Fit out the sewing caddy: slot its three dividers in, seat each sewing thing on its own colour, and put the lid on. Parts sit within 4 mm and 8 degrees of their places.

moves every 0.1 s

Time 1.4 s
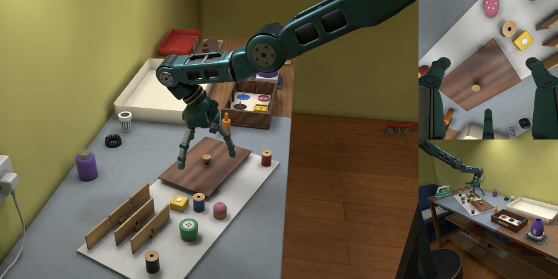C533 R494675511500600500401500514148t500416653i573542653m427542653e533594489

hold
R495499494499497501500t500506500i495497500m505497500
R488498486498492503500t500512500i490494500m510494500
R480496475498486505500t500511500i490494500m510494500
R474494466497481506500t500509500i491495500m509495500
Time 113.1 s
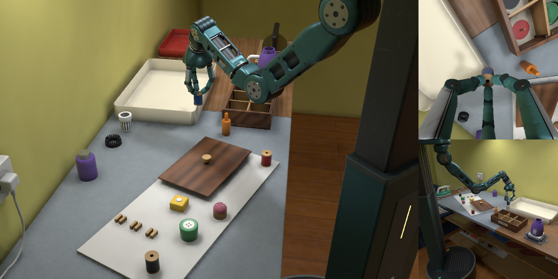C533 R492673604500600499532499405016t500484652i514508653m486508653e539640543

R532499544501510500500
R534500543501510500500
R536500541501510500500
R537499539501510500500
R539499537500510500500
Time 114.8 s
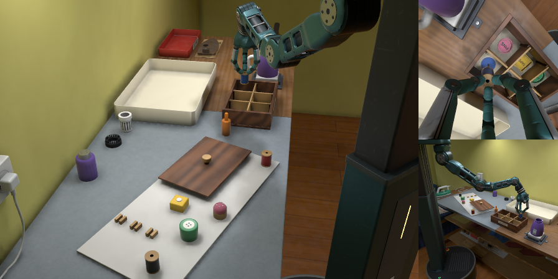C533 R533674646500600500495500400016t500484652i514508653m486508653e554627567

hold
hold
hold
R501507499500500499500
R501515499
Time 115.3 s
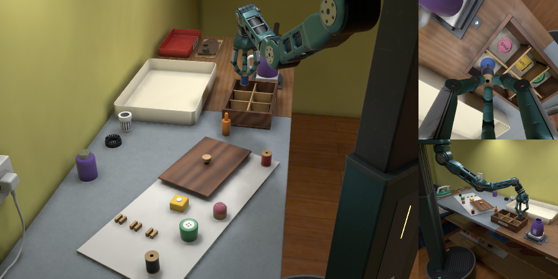C533 R533677645501600500495500400016t500484652i514508653m486508653e554627566

R501519499
R500519500
R500519500
R500518500
R500516499
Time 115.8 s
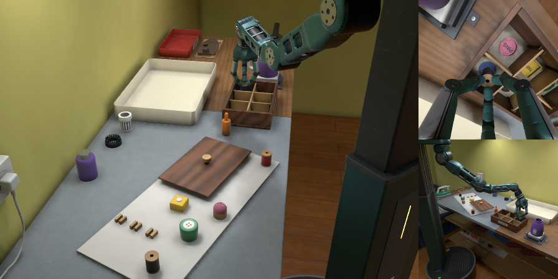C533 R533687645501600500496500400016t500484652i514508653m486508653e554628566

R500512500
R500507500
hold
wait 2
Rt500508497i488493494m512493494
Rt500503498i494496496m506497496
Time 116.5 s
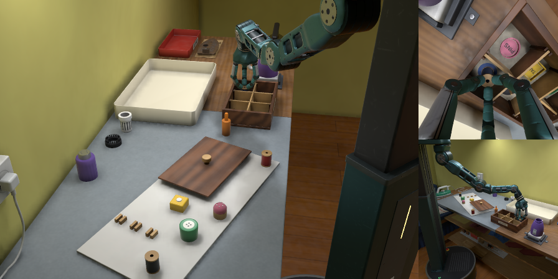C533 R533689645501600500496500400016t500484652i514508653m486508653e554628566

Rt500498500i501500499m499500499
Rt500496500i503502500m497502500
Rt500496501i504502501
hold
R500497500t500499500
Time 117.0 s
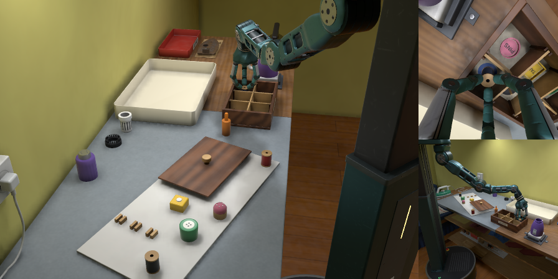C533 R533689645501600500496500400023t500480653i517510653m483510652e554628566

R500493500
R500490500
R500489500
R500491500
hold
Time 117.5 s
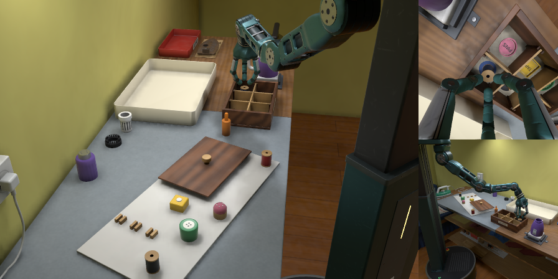C533 R533684645501600500496500400023t500480652i518510653m483510652e554628566

hold
hold
R493494497499499500500t500498500i502501500m497502500
R484489493500497500500
R471491488500494500500t500498500m498501500
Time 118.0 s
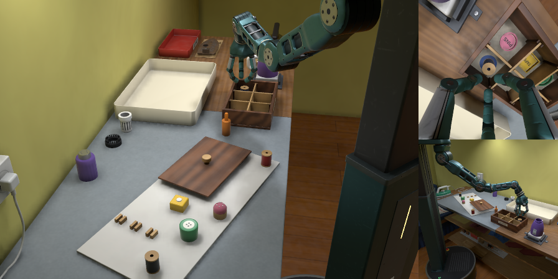C533 R530682644501600500498500400027t500478652i519511653m481511652e553628565

R461497481500492500500
R455499478500491500500
R454500475500490500500
R454500473500490500500
R456500472499490500500
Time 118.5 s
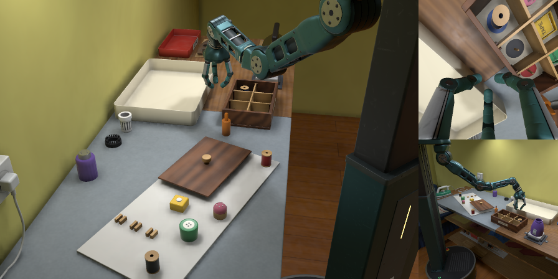C533 R504681630501600500517500401028t500477652i519511653m480511652e543630558

R458500470499490500500
R458500469500490501500
R460500467500490501500
R461499465500490500500
R462500464500490500500
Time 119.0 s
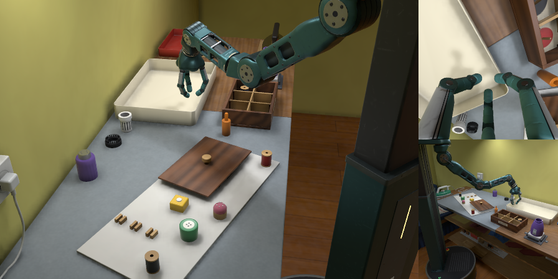C533 R482681612501600500535500406028t500477652i519511653m480511652e534632549

R463500462499490500500
R465500461499490501500
R467500460500490501500
R469500458500490500500
R471499457500490500500
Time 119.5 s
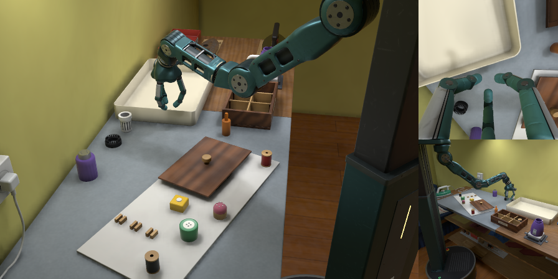C533 R465681592501600500551500414028t500477652i519511653m480511652e526634538

R472500456499490500500
R474500455499490500500
R476499454500490501500
R478500453500490501500
R479500452499490500500
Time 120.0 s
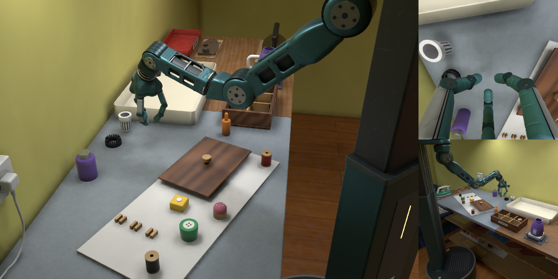C533 R450681564500600500568500426028t500477652i519511653m480511652e522636527

R481500451499490500500
R483500450500489500500
R486500450500489500500
R488499450499490500500
R490499449499490500500
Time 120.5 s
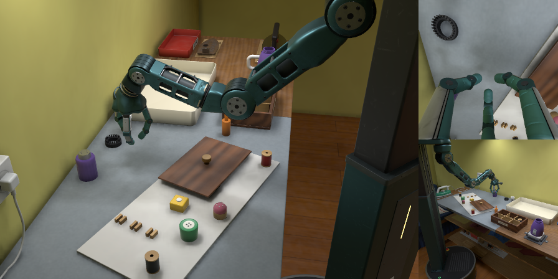C533 R442681536501600500581499441028t500477652i519511653m480511652e519638514

R492500449499490500500
R494500449500489500500
R496500448500489500500
R498500448499490500500
R501499448499490500500
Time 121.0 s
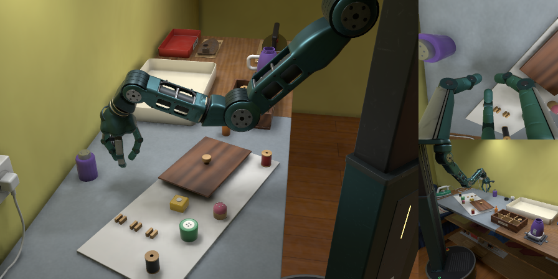C533 R440681508501600500591499459028t500477652i519511653m480511652e519639502

R503499448499489501500
R505500448500489501500
R507500448500489500500
R509499449499489500500
R511500449499490500500
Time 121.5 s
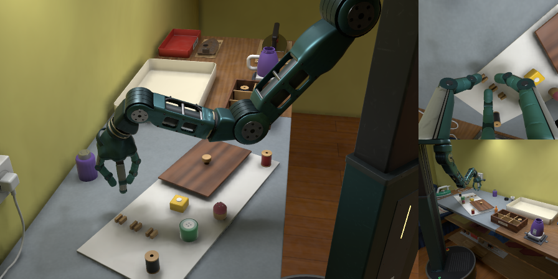C533 R443681482500600500597500477028t500477652i519511653m480511652e523641490

R514500450500490500500
R516499450500489500500
R518500451499489499500
R520500452499489499500
R522499453499489500500
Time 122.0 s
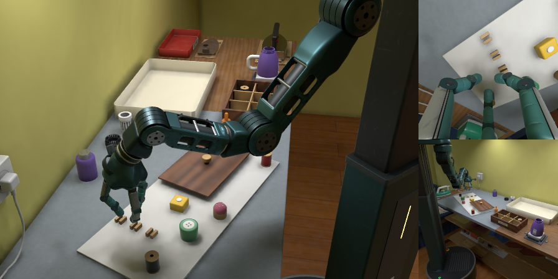C533 R454680452500600500600500499028t500477652i519511653m480511652e528642480

R524499454500489500500
R525501458500490500500
R523503462499491500500
R518506472499493500500
R512508483500495500500
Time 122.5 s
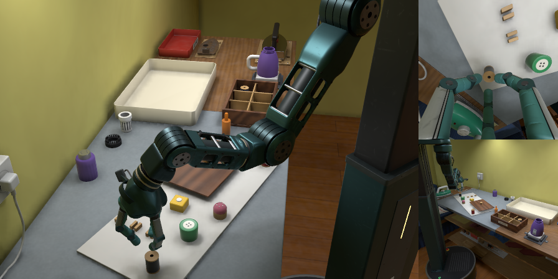C533 R465682433500600500599500515028t500477652i519511653m481511652e534644472

R506506493
R501502498
hold
hold
R501508501
R502516502
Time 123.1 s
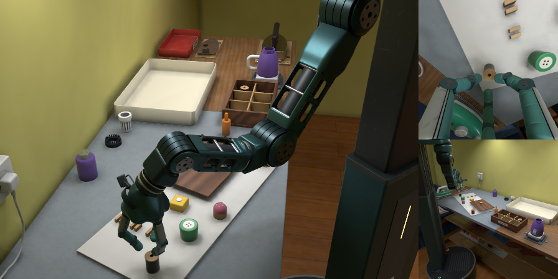C533 R466684431500600500599500517028t500477652i519511653m481511652e536645472

R502517502
R501514501
R500508500
hold
hold
hold
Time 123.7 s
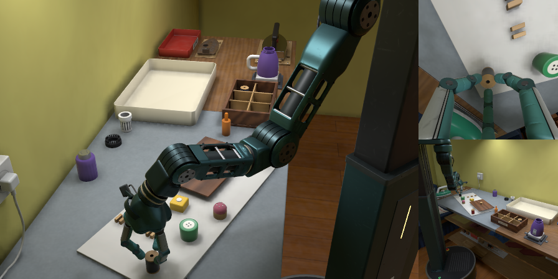C533 R467691432500600500599500516028t500477652i519511653m481511652e537646473

hold
Rt500505500i495497500m504497500
hold
Rt500505500i495497500m504497500
Rt500501499i497498498m502499499
Rt500505498i493496496m506496497
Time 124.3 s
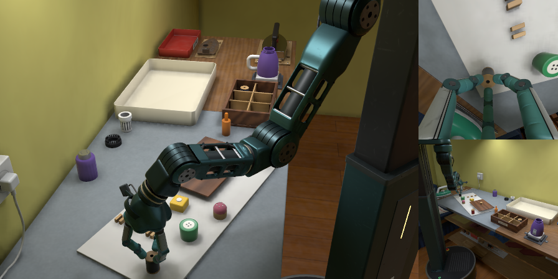C533 R467690432500600500599500517021t500481653i516509653m483510653e537646473

Rt500506497i492495495m507496496
R500495500t500506498i492496497m507496497
R500487500t500504498i492496496m507496496
R497476505500501500500t500505498i491495496m508495496
R492468514500503500500t500506497i490494495m510494495
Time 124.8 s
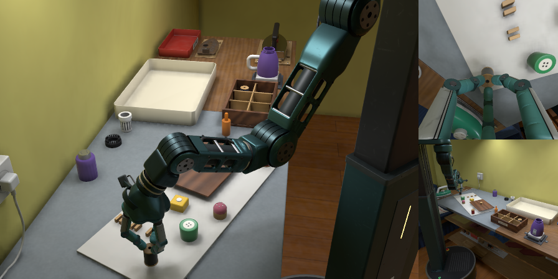C533 R466683433500600500599500515016t500484651i514508652m485509652e536645472

R485469526500506500500t500507497
R479477538500509499500i489493494m511494494
R477486545500511499500
R478493548500511500500
R481497550500511500500
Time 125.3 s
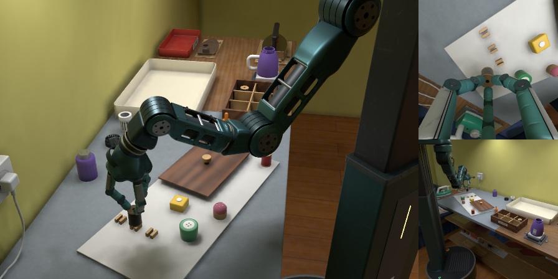C533 R455674456500600499600500497016t500484651i514508652m485508652e528643479

R483499551501511500500
R485499551501511500500
R487500552500512500500
R489500553500512500500
R491500553501511500500
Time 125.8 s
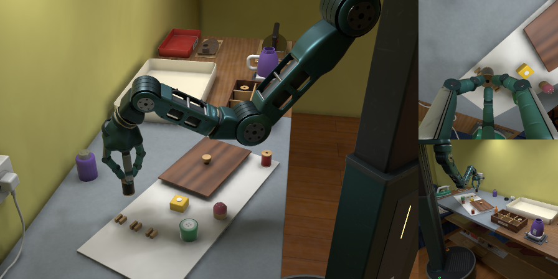C533 R447674484501600499597499476016t500484651i514508652m485508652e524642490

R494500553501511500500
R497500553501511501500
R500500553500511501500
R502500553500511500500
R504500554501512500500
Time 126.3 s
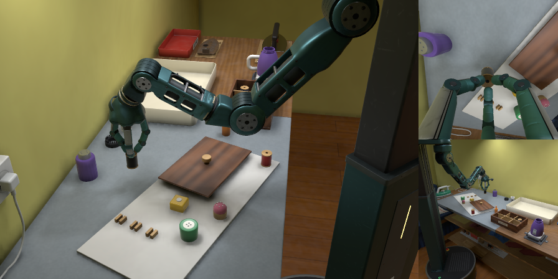C533 R446674513500600499590500456016t500484651i514508652m485508652e523642502

R506500553501512500500
R509500552500511500500
R511500552500511500500
R513500552501511500500
R515500551501511500500
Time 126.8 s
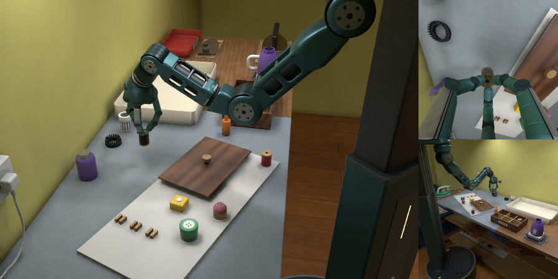C533 R452674542500600500578500437016t500484651i514508652m485508652e524642515

R518500551500511500500
R520500550500511500500
R522500548501511500500
R524500547501511500500
R527500546500512499500
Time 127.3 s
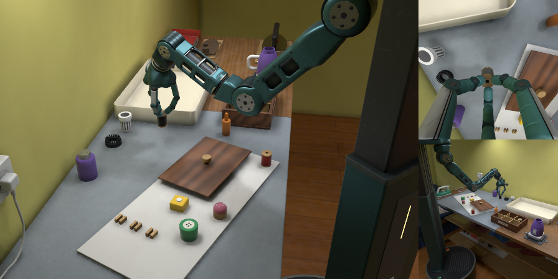C533 R464674569500600499563500422016t500484651i514508652m485508652e528642526

R528500545500512499500
R530500544501511500500
R532500543501511500500
R535500541500511500500
R536499539500511500500
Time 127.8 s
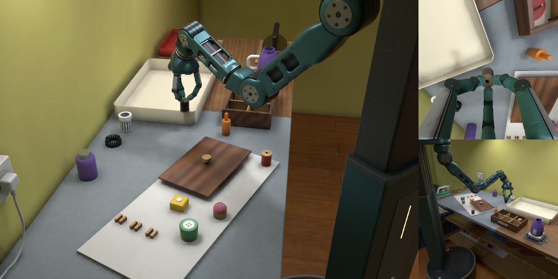C533 R479674591500600499547499412016t500484651i514508652m485508652e535641537

R538500538500511500500
R539500537501511499500
R541500534501511499500
R542499532500511500500
R544500530500511500500
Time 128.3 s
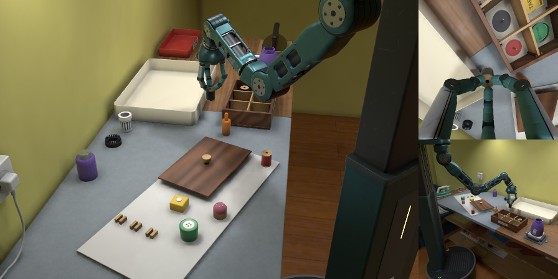C533 R501674610500600499527499404016t500484651i514508652m485508652e543641546

R545500529500512500500
R545500526501511500500
R544499524501510499500
R538501518500509499500
R527504512500507500500
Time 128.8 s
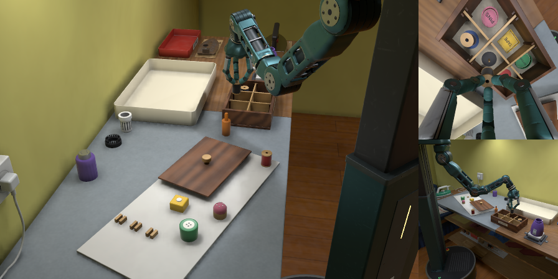C533 R524674624500600499507499400016t500484651i514508652m485508652e553641552

R515504506
R506502502
hold
hold
R501507500500501498500
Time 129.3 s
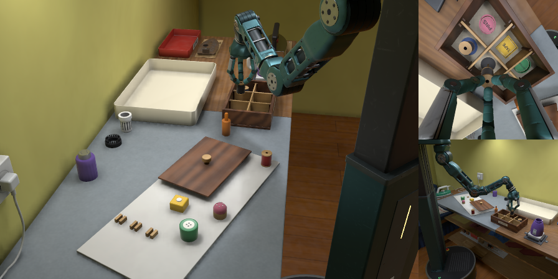C533 R529676626500600500504500400016t500484651i514508652m485508652e555641552

R501514499
R500518499500500499500
R500518499
R500518500
R500518500
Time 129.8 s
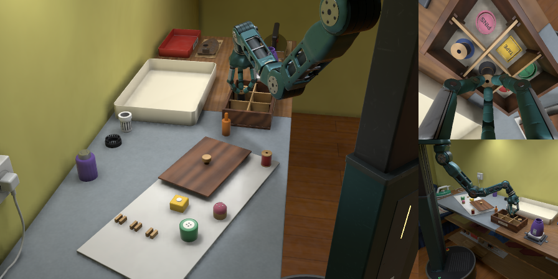C533 R529685626502600500504499400016t500484651i514508652m485508652e555643550

R500515500
R500512500
R500506500
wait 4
Rt500505498i492496496m508495496
Rt500499500i499499499m502499499
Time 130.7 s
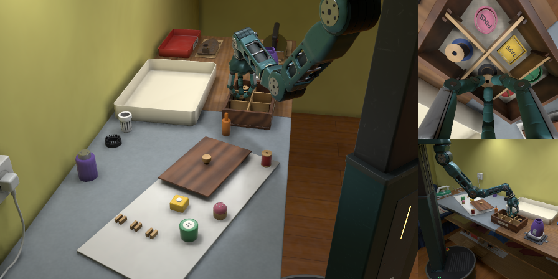C533 R529690626502600500504500400016t500484652i514508652m485508652e556644549

Rt500496501i503502501m498501501
Ri504502501m497502501
Rt500497501
R500499500i502501500
R500495500
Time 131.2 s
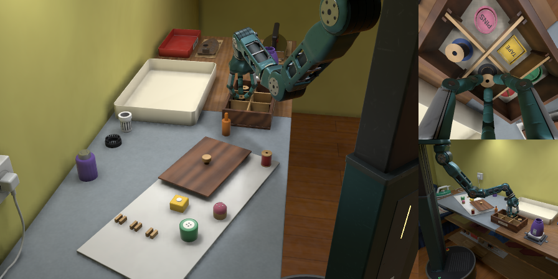C533 R529689626502600500504500400023t500480653i517510653m483510653e556644549

R500491500
R500489500
R500489500
hold
R500498500
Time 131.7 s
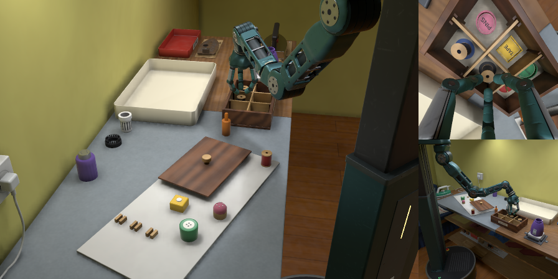C533 R529685626502600500504500400024t500480653i517510652m482510653e555643550

hold
hold
R494493496500499500500t500497500i502501500m498501500
R486487491500498500500t500492500i507504500m493504500
R474488483500495500500t500491500i508505500m492504500
R463494476500493500500
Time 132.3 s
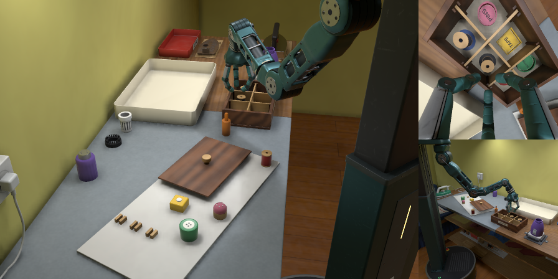C533 R523681622502600500508500400036t500473653i523513652m477513653e552643549

R457498470500492500500
R457500467500492500500
R459500464499492500500
R461500462499491501500
R463500461500491501500
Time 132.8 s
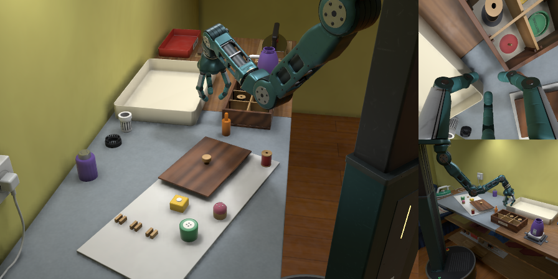C533 R500680603502600500523500403043t500470653i526515652m474515653e544645539

R465500459500491500500
R466499458499491500500
R468500456499491500500
R471500455500491501500
R473500453500491501500
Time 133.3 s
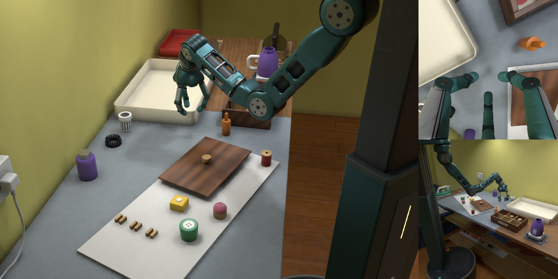C533 R482680579501600501540500408043t500470653i526515652m474515653e539648528

R476500452499492500500
R478500451499491500500
R480500450499491500500
R483500449500491500500
R486500448500491501500
